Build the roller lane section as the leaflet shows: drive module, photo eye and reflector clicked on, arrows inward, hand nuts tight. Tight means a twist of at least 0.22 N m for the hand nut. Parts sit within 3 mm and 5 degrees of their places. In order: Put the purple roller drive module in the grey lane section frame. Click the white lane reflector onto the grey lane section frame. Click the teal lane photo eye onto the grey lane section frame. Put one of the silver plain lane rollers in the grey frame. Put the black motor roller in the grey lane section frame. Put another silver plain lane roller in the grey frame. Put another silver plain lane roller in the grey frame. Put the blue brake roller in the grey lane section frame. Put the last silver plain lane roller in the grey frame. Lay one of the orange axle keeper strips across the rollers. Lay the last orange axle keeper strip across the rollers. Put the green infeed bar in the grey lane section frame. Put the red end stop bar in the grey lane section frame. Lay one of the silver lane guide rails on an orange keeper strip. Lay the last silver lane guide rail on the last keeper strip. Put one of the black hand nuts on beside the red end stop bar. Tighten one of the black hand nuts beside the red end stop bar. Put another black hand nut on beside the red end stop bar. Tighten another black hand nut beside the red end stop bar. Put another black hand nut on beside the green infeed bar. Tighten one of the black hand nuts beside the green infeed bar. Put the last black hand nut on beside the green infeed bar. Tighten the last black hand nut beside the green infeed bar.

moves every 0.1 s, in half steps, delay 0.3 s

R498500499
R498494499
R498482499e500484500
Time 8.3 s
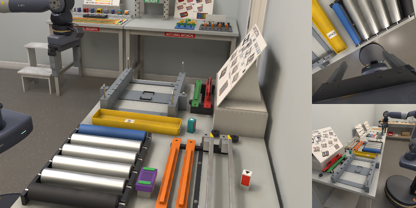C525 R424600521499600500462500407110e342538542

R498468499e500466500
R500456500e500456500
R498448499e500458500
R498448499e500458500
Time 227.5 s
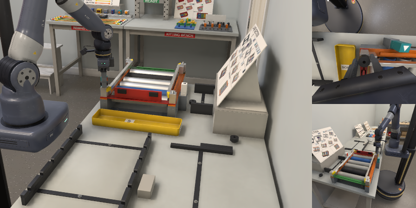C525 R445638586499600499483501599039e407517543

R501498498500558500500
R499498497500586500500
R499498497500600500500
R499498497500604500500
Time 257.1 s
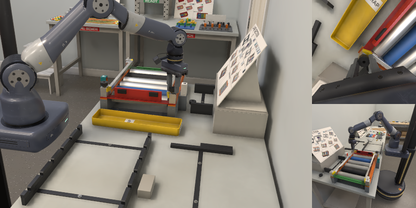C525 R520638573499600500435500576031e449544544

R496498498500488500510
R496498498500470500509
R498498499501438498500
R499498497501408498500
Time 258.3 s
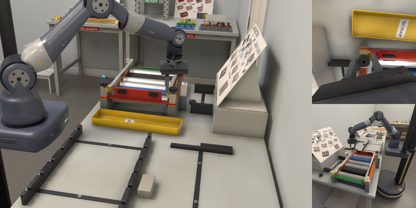C525 R520638573499600499401499484040e449544544

R499496497500392500500
R499498497500392500500
R498498499500392500500
R496498498500390500500
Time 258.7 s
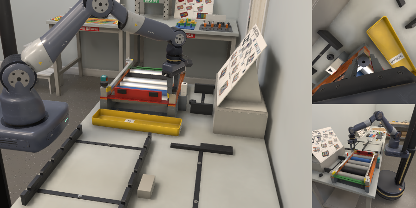C525 R520638573499600500453500412040e449544544

R498498499500392500500
R496498498501390498500
R496498498501392498500
R498498499500392500500
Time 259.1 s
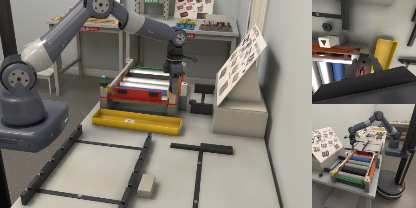C525 R520638573499600500531500405040e449544544

R499498497500392500500
R499498497500390500500
R496498498501392498500
R498498499501392498500
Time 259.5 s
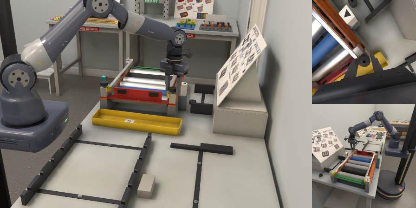C525 R520638573499600500590501457040e449544544

R498498499500392500500
R499498497500390500500
R496498498501390498500
R496498498501400498500
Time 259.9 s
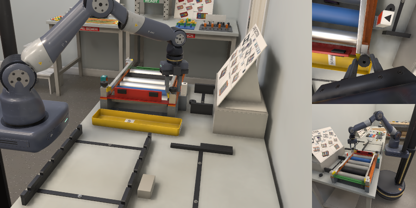C525 R520638573499600500593501536040e449544544

R498498499500438500500
R498498499500478500500
hold
hold
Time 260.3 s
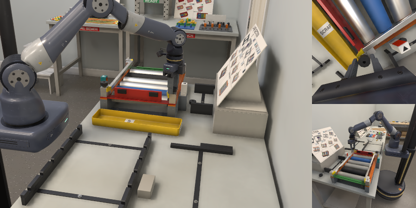C525 R520638573499600500540500592040e449544544

R499498497500512500461
R499498497500528500500
R498498499500562500500
R498498499500592500500
